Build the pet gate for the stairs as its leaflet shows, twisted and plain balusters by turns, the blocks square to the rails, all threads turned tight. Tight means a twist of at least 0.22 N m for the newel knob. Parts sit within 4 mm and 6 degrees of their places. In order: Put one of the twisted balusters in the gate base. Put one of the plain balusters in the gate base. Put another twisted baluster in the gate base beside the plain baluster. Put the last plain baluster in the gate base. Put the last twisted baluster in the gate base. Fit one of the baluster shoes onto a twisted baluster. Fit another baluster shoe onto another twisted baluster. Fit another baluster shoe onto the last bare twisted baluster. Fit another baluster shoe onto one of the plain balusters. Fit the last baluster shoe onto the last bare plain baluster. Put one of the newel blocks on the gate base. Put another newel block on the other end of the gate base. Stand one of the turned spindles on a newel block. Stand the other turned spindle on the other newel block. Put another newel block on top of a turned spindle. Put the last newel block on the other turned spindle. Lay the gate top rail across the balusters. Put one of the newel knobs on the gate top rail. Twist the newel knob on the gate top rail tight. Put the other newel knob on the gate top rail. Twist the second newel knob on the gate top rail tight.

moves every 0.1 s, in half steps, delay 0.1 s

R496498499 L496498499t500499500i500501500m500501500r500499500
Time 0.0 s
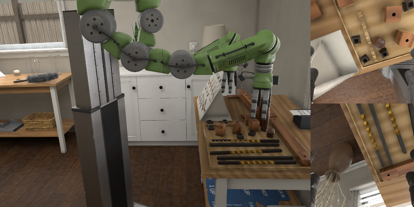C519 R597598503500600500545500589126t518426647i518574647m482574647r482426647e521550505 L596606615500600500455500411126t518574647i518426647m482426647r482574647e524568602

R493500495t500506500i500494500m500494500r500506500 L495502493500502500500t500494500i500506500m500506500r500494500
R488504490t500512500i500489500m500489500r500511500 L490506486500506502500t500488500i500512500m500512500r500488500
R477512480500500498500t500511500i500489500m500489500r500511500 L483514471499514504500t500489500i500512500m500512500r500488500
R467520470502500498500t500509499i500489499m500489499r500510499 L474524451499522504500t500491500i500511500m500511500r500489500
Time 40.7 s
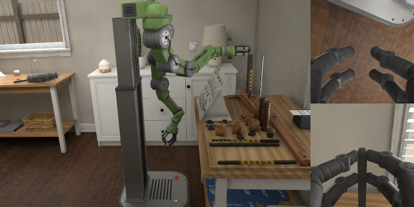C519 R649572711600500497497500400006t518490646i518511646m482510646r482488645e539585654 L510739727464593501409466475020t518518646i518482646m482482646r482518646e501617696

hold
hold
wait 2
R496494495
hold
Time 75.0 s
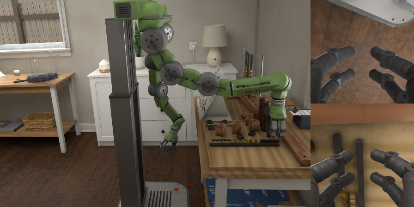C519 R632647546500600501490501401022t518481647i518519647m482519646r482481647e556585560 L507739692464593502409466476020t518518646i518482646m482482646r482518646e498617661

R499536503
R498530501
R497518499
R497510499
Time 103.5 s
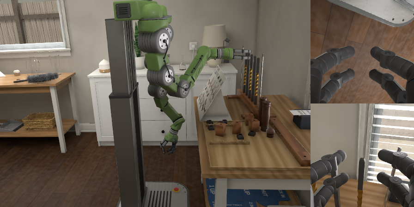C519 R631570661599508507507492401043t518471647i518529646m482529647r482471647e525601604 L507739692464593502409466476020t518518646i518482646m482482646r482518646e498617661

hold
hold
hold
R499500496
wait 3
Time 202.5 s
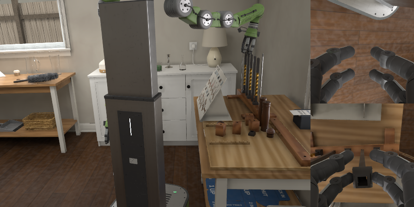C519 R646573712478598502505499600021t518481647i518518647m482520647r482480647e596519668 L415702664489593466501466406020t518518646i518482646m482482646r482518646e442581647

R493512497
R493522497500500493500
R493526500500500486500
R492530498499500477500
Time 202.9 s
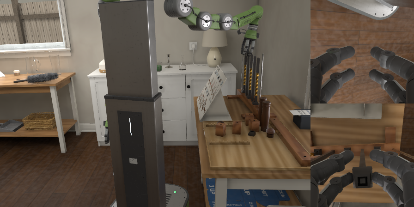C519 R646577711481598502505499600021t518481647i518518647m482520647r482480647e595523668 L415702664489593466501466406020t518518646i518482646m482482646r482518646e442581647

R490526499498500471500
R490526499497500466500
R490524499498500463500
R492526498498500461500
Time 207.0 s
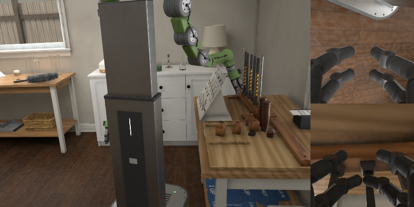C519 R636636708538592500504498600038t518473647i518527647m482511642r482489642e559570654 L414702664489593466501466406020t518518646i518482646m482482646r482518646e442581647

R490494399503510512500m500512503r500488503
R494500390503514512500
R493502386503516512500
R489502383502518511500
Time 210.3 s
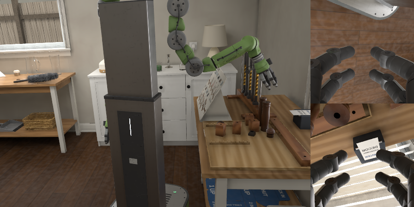C519 R652604613550586490538489592038t518473647i518527647m482527647r482473646e549576623 L415702664489593466501466406020t518518646i518482646m482482646r482518646e442581647

B493499482
B486499464
B480498449
B476498440
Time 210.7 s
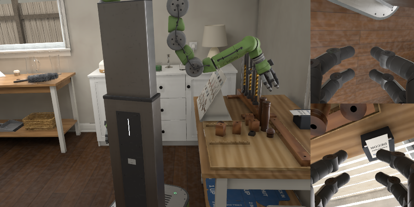C519 R651604602549586486543490590038t518473647i518527647m482527647r482473646e548576616 L416703665488593466496466406020t518518646i518482646m482482646r482518646e443581646

B476498439
B479498445
B485499460
B492499478
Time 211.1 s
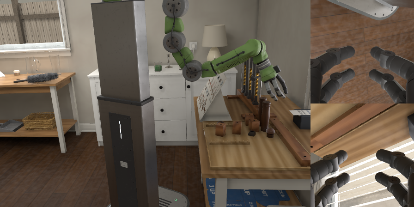C519 R641604560546586479558489581038t518473647i518527647m482527647r482473646e543576594 L422702664482594470480466408020t518518646i518482646m482482646r482518646e444581642

hold
hold
hold
R501500499
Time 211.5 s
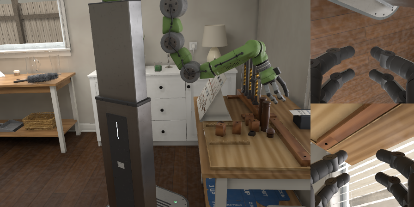C519 R638604553545586477561489579038t518473647i518527647m482527647r482473646e541576590 L423702665481593470476466409020t518518646i518482646m482482646r482518646e445581641

hold
hold
R496498499
hold
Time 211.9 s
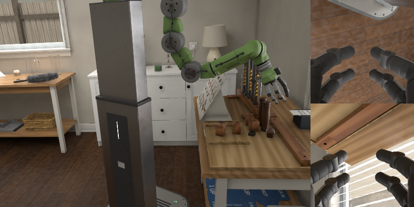C519 R639604553545586477561489579038t518473647i518527647m482527647r482473646e542576590 L423702665481593470476466409020t518518646i518482646m482482646r482518646e445581641

hold
hold
R493508505500500503500t500499500i500502500m500502500r500498500
R486518509503500506500
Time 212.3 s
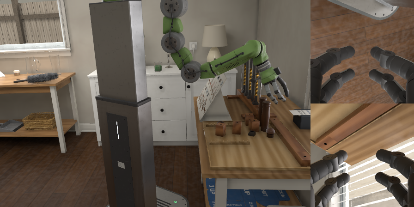C519 R639604553545586477561489579038t518473647i518527647m482527647r482473646e542576590 L423702665481593470476466409020t518518646i518482646m482482646r482518646e445581641

R474536520508498512500t500499500
R465552530509496519500t500499500
R455566538511496524500
R451574542513496525500
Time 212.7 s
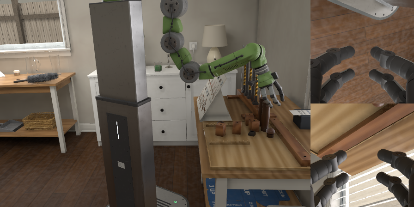C519 R634611557538591481561491579041t518472647i518529647m482528647r482472646e540577591 L423702665481593470476466409020t518518646i518482646m482482646r482518646e445581641

R447578544513496528500
R447580544514496529500
R447580544514496529500
R447576544514498526500
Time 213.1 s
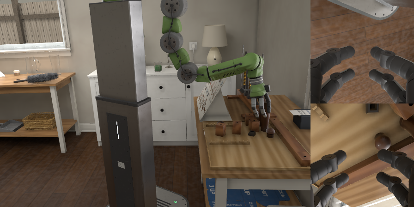C519 R623628567519598491560496580042t518471647i518529647m482529647r482471646e537578592 L423702665481593470476466409020t518518646i518482646m482482646r482518646e445581641

R451568539513498525500
R459558533510496522500
R471540523508498515500
R482522514506500508500
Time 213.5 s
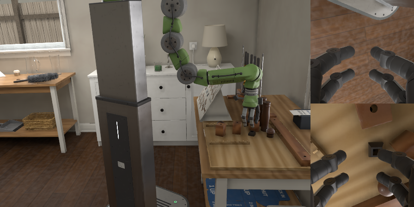C519 R612643575501600500558500581042t518471647i518529647m482529647r482471646e537579593 L423702665481593470476466409020t518518646i518482646m482482646r482518646e445581641

R492508506
hold
hold
hold
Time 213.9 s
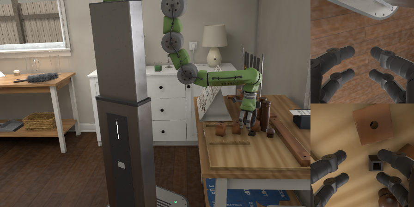C519 R610647577497600502558500581042t518471647i518529647m482529647r482471646e537579593 L423702665481593470476466409020t518518646i518482646m482482646r482518646e445581641

hold
R499506499
R499512499500498500500
R499520499
R500524497
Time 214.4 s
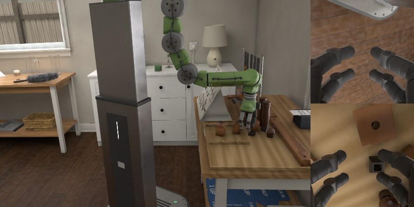C519 R610648577497600502558500582042t518471647i518529647m482529647r482471646e537579593 L423702665481593470476466409020t518518646i518482646m482482646r482518646e445581641

R500522497
R499518499
R497512497
R497506494
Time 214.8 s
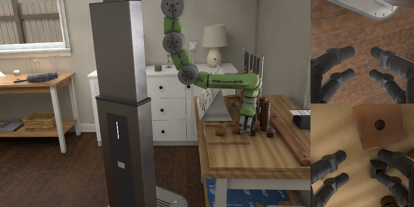C519 R610653577497600502558500582042t518471647i518529647m482529647r482471646e538579593 L423702665481593470476466409020t518518646i518482646m482482646r482518646e445581641

R494502492
R492500488
R492500482
R492500479499500501500
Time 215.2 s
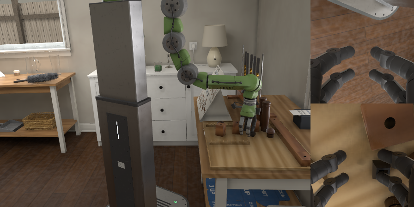C519 R609654574497600502558500582042t518471647i518529647m482529647r482471646e537580592 L423702665481593470476466409020t518518646i518482646m482482646r482518646e445581641

R490500478
R492498479
R492498482
R495496487
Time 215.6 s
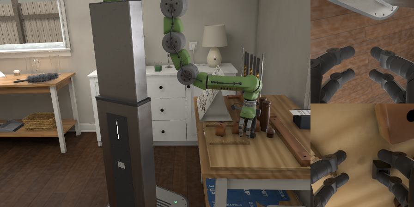C519 R608654570497600502558500582042t518471647i518529647m482529647r482471646e537580592 L423702665481593470476466409020t518518646i518482646m482482646r482518646e445581641

R495490493
R499486499
R502486504
R503488511
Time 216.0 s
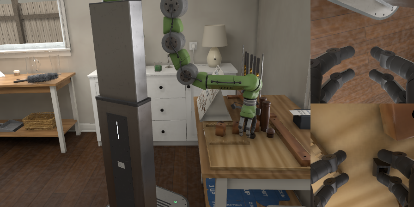C519 R607652569497600502558500582042t518471647i518529647m482529647r482471646e536579591 L423702665481593470476466409020t518518646i518482646m482482646r482518646e445581641

R508492518
R513496525
R513502525
R508508521
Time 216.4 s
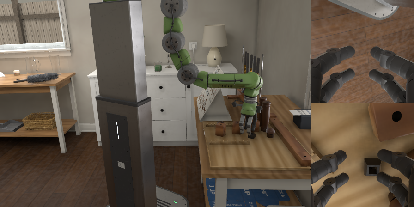C519 R609651573497600502558501582042t518471647i518529647m482529647r482471646e537579592 L423702665481593470476466409020t518518646i518482646m482482646r482518646e445581641

R504516514
R502522507
R500524503
R499522501
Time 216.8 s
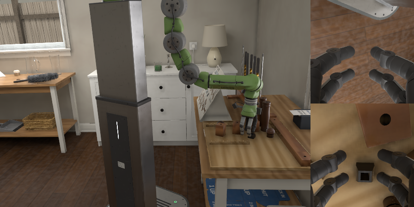C519 R610655575496600502558501582042t518471647i518529647m482529647r482471646e539579592 L423702665481593470476466409020t518518646i518482646m482482646r482518646e445581641

R499514501
R499508499
hold
hold
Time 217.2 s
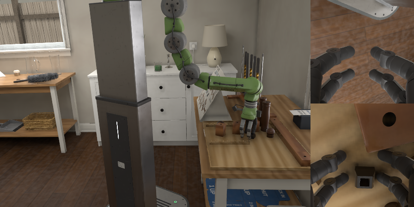C519 R610658575496600502558501582042t518471647i518529647m482529647r482471646e539579592 L423702665481593470476466409020t518518646i518482646m482482646r482518646e445581641

hold
Rt500505500i500495500m500494500r500505500
Rm500490500r500510500
Rt500505500i500495500m500495500r500505500
R499500501t500505500i500495500m500495500r500505500
Rt500505500i500495500m500499500r500501500
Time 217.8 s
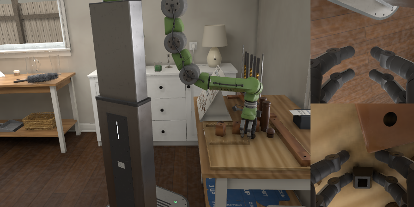C519 R610658575497600502558501582032t518476647i518524647m482522647r482478647e539579592 L423702665481593470476466409020t518518646i518482646m482482646r482518646e445581641

Rt500503499i500495499m500494499r500505499
Rt500510495i500483493m500481493r500519493
Rt500518492i500473487m500470486r500530486
R499496499t500517492i500475487m500468484r500532484
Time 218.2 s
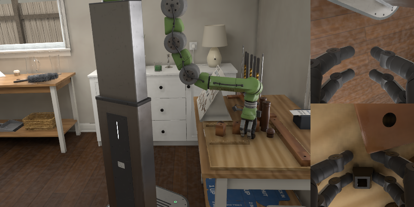C519 R610658575497600502558501582018t518482645i518516645m482521647r482479646e539579592 L423702665481593470476466409020t518518646i518482646m482482646r482518646e445581641

R500488500t500509496i500487494m500471486r500529486
R500478500t500490506i500516508m500499501r500501501
R500464500t500489505r500502501
R503448500499500499500t500491504m500498501
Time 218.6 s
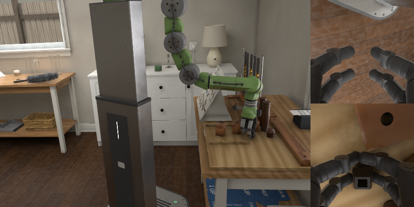C519 R611656575497600502558500582000t518490642i518504641m482520646r482480646e539579592 L423702665481593470476466409020t518518646i518482646m482482646r482518646e445581641

R508432500497500500500r500504500
R516418503494500503500m500495499
R527406506492498503500r500505499
R536402511490498502500m500494498
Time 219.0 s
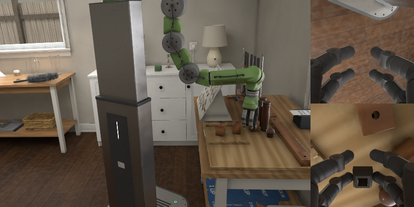C519 R613642575497600499558502582021t518482646i518518647m482522648r482479648e539578592 L423702665481593470476466409020t518518646i518482646m482482646r482518646e445581641

R543400521489496501500m500494498r500506498
R548402530490494499500m500493498
R550406537491492498500m500493498r500507498
R550412543493492496500m500493497
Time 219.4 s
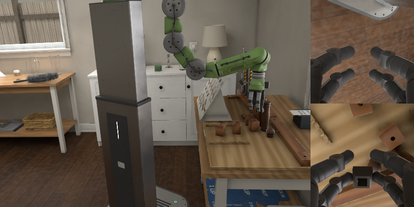C519 R621621579497600492555509583021t518482646i518519647m482521648r482479648e548573593 L423702665481593470476466409020t518518646i518482646m482482646r482518646e445581641

R549414550494492495500m500492497r500508497
R548416554495490493500m500492497
R550418558497490492500r500509497e542450522 Le500502500
R547420561500490492500m500491497e538442524 Le500502500
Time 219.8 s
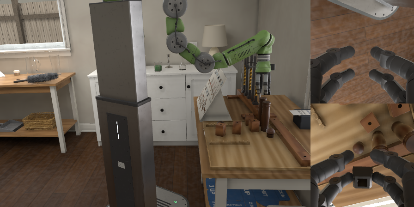C519 R633603589501599487550511586021t518482646i518519647m482521647r482479647e559566597 L423702665481593470476466409020t518518646i518482646m482482646r482518646e445581641

R544422564500490492500r500509497e537440525 Le500502500
R542422567500490492500m500490497r500510497e535444527
R540422569501490490500e533444530 Le499498504
R539422570501490490500m500489497r500511497e531444531 Le500502500
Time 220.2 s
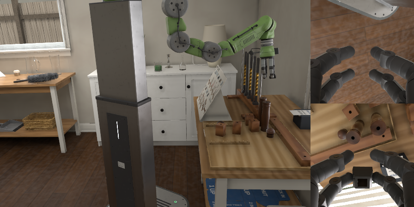C519 R643587603508599486544509589021t518482646i518519647m482521647r482479647e567553602 L423702665481593470476466409020t518518646i518482646m482482646r482518646e445581641

R535424572502490491500e534450534
R533424573502490491500r500511496e531446534 Le500502500
R529426575504488493500m500488496r500512496e529442534 Le500502500
R524430581505486494500e529446537
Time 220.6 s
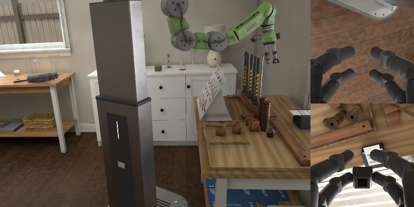C519 R652571619515598487538506592021t518482646i518519647m482521647r482479647e574541609 L423702665481593470476466409020t518518646i518482646m482482646r482518646e445581641

R518438587506486497500r500512496e529450540 Le500502500
R512450594506486500500m500487496r500513496e528456544
R505464599506484503500e525462547
R494480602507480507500m500486496e519466547
